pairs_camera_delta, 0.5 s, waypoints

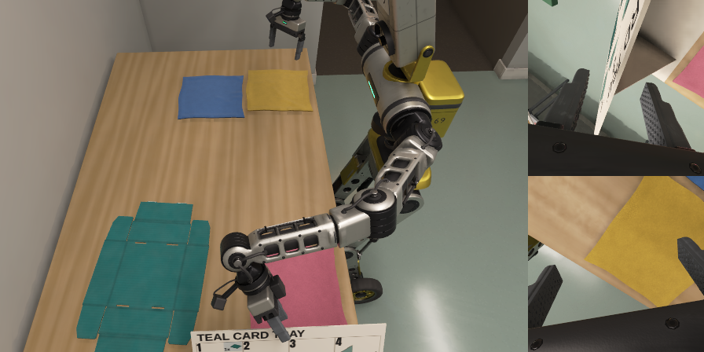R 75 -460 1430, -11 71 70, -75 -52 40, 110. L 40 319 839, 45 82 35, -4 -38 93, 50. Base. Camera 1128, 0 -61 -79

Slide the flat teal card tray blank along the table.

R: position x=+0 y=+0 z=+0 | L: position x=-42 y=-76 z=+38 rotation rx=+4.0 ry=-5.1 rz=+7.5 | base forward=+0 left=+0 turn_left=+0.0
